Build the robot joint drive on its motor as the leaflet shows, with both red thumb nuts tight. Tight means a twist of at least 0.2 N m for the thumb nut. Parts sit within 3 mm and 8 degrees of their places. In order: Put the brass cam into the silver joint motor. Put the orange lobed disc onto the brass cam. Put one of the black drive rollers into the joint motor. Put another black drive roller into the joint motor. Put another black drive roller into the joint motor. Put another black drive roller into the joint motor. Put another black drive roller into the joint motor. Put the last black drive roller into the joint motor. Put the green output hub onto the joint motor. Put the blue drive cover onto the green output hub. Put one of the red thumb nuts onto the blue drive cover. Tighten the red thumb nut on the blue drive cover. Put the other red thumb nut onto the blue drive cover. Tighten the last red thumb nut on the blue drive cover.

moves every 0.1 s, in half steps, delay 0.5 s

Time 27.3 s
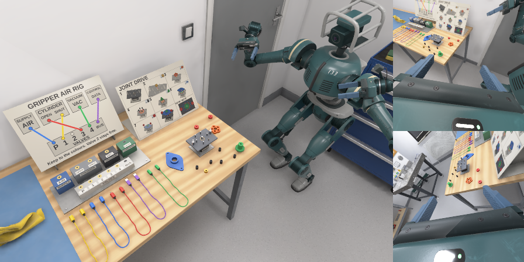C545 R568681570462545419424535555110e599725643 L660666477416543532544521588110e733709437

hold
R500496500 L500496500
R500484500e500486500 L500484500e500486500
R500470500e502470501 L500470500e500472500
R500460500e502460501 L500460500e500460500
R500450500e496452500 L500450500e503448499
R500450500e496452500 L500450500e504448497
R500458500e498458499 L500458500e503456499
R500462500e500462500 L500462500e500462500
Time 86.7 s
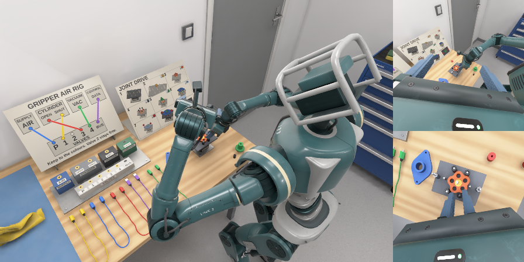C545 R521728469457589515533500594019e608691499 L508634413516543589594521473110e481677334

R548518480498464504500
R550520481498466504500
R547522481498466504500e553494510
R548524480497464503500
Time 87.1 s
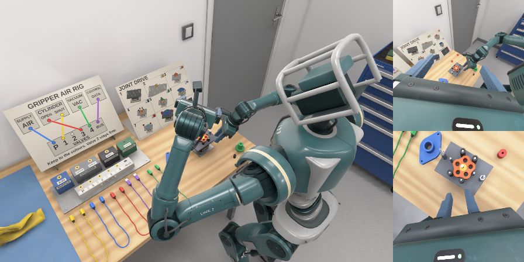C545 R530729465451587504509500600030e619691503 L508634413516543589594521473110e481677334

R550526481497464503500
R547530481498466504500
R534532487498476504500
R519532492498486501500
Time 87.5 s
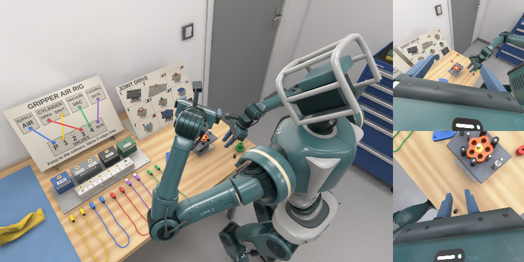C545 R541734460450586489478500598030e631692505 L508634413516543589594521473110e481677334

R507520496
R503508500
hold
hold
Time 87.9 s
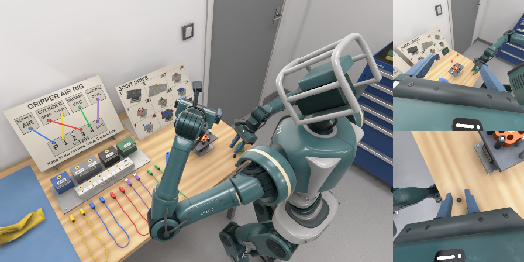C545 R551740455452584475454499589030e642692506 L508634413516543589594521473110e481677334

R498510501
R497522503
R498526501
R500522500
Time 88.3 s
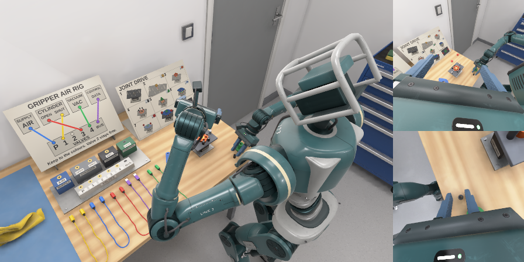C545 R553744455453584473450500587030e645693506 L508634413516543589594521473110e481677334

R500512500
hold
R500500500
R500500500500500500470
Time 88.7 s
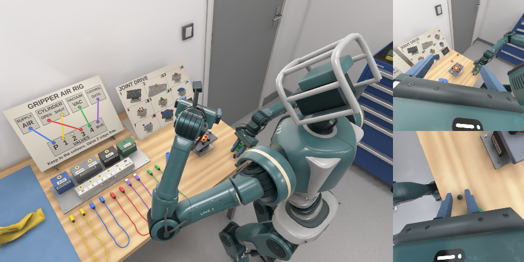C545 R553747455453584473450500587030e645694505 L508634413516543589594521473110e481677334

hold
hold
hold
hold
hold
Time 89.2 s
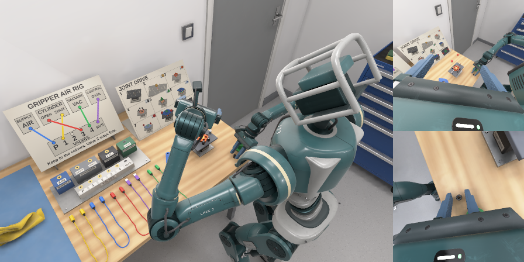C545 R553749455453584473450500587030e645695505 L508634413516543589594521473110e481677334

hold
hold
R491482502
R478462505500502500500
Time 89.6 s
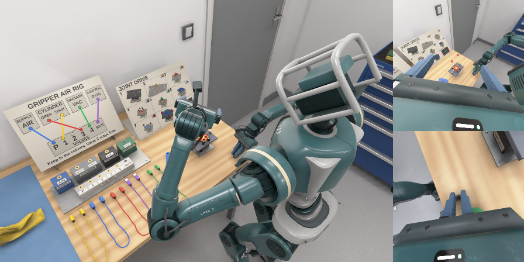C545 R553749455453584473450500587013e645695505 L508634413516543589594521473110e481677334

R452450509500508500500
R429444513500512500500
R419442517500512500500e423476503
R416440516500512500500
R415442518501514502500
R415448518501514502500
R409462517500514500500
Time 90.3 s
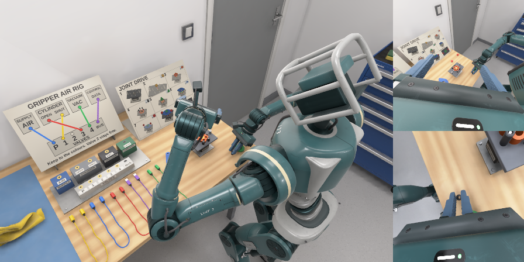C545 R547742456452584474453500588013e640693506 L508634413516543589594521473110e481677334

R405478518502514499500
R412492517501514502500
R429502516503512503500
R461510510
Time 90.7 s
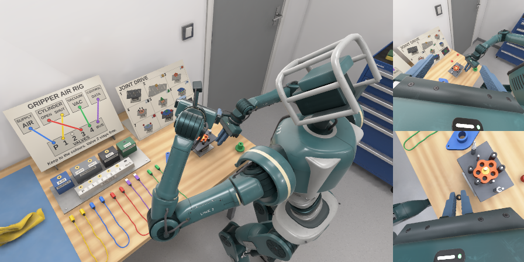C545 R529729460450584479461500592013e624688506 L508634413516543589594521473110e481677334

R487514503
R500512500
hold
hold
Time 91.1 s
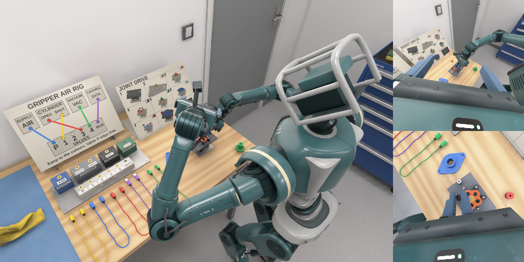C545 R510723464448584484471501596013e607685501 L508634413516543589594521473110e481677334

hold
R503508500
R503518500
R502522499
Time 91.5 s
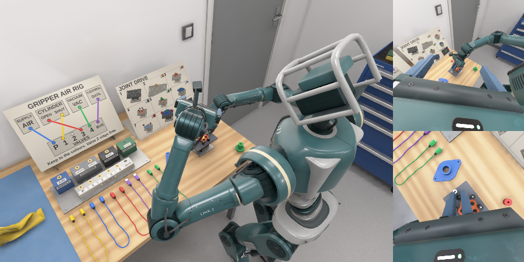C545 R504725465447584486474500596013e604685499 L508634413516543589594521473110e481677334

R500522500
R500524500
R500522500
R500512500
hold
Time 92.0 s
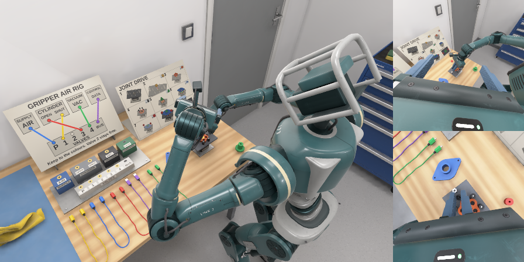C545 R505727465447584486474500596013e604687499 L508634413516543589594521473110e481677334

hold
R500504500499502498510
R500504500499502498506
hold
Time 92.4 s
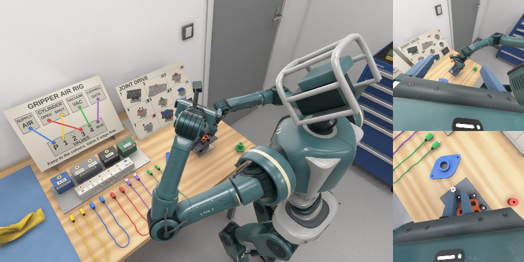C545 R505732465447584486474500596013e605689498 L508634413516543589594521473110e481677334

hold
hold
hold
R500480497
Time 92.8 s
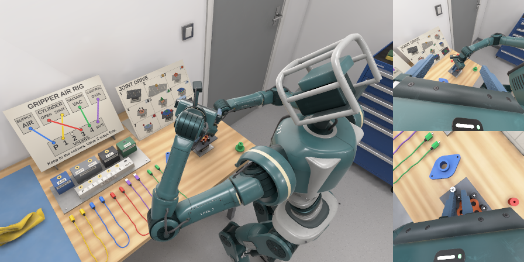C545 R505732465447584486474500597014e605689498 L508634413516543589594521473110e481677334

R502462490502498499500
R507460462502496493500
R511464433502496490511
R512472416504496489500
R514480412505496488500
R515484410504494486500
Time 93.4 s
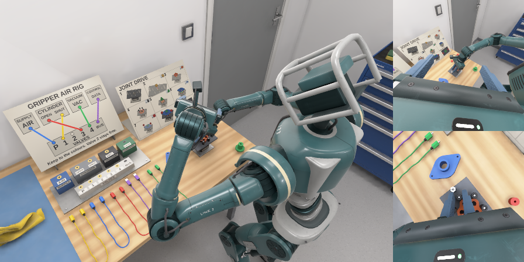C545 R505731465447584486474500597019e604688498 L508634413516543589594521473110e481677334

R515488410504494486500
R514494412505496488500
R514500415505496488500
R511506433502496490500
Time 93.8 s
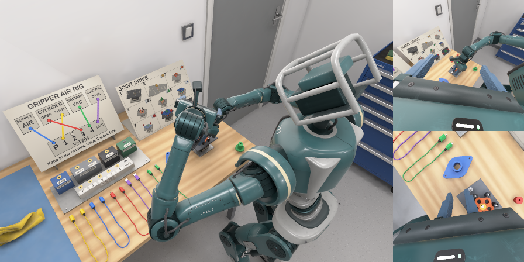C545 R507723452453587486472500596030e598684496 L508634413516543589594521473110e481677334

R506508458502496493500
R504506480
hold
R500500500
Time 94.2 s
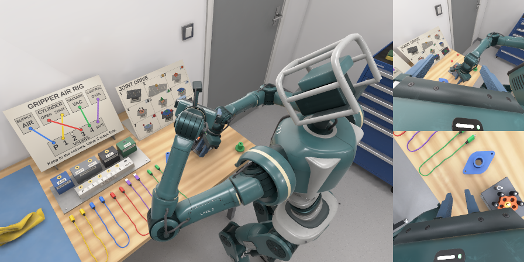C545 R509721435461591487468500595030e587680488 L508634413516543589594521473110e481677334

hold
hold
B500501500
B500504500
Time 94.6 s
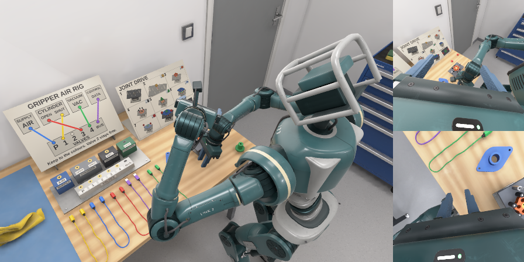C545 R511722422468594488466500594030e581680481 L508634413516543589594521473110e481677334

B499507500
B499509500
B499512500
B499515500
B499517500
B499519500
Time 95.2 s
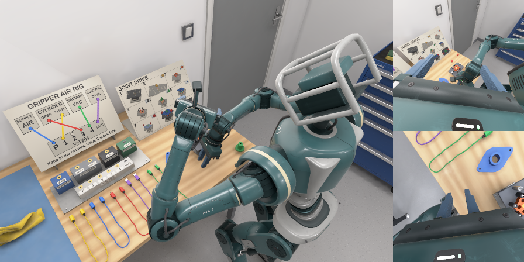C545 R511722422468594488466500594030e580680481 L508634413516543589594521473110e481677333

B498522500
B498524500
B498526500
B498528500
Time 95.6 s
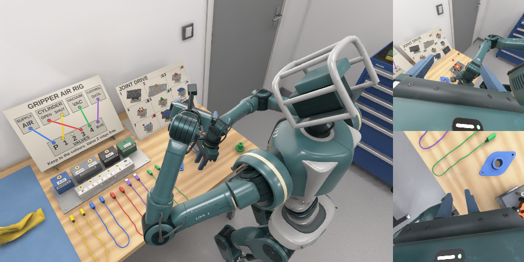C545 R507722418468594488466500594030e577680477 L504634409516543589594521473110e477677330

B498530499
B498532499
B497533500
B497534500
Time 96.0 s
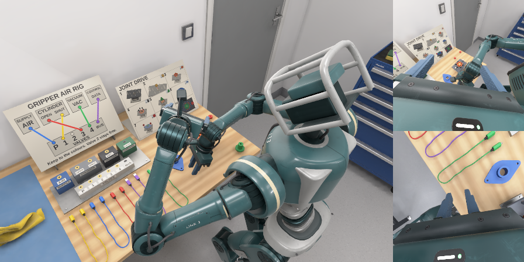C545 R501722412468594488466500594030e570680471 L498634403516543589594521473110e470677323

B497536500
B497537500
B497538500
B498538500
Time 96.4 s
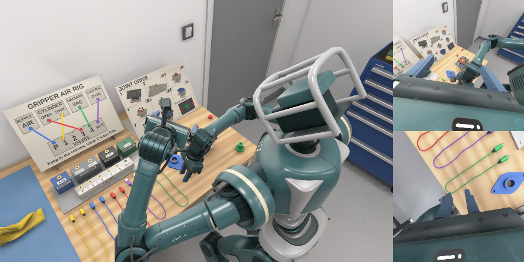C545 R491722402468594488466500594030e561680462 L488634393516543589594521473110e461677314

B497539500
B497539500
B497539499
B497539499
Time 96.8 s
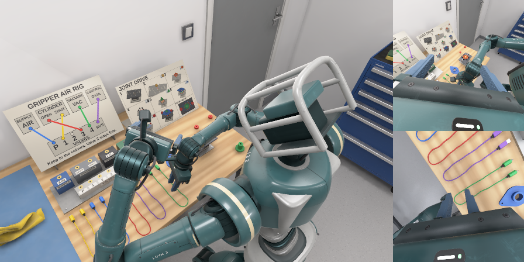C545 R479722391468594488466500594030e549680450 L476634382516543589594521473110e449677303

B497539500
B497538500
B497538500
B497537500
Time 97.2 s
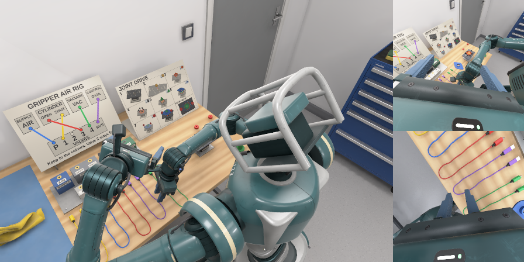C545 R469722381468594488466500594030e537680438 L466634372516543589594521473110e437677291

B497536500
B498535500
B498534500
B498532500
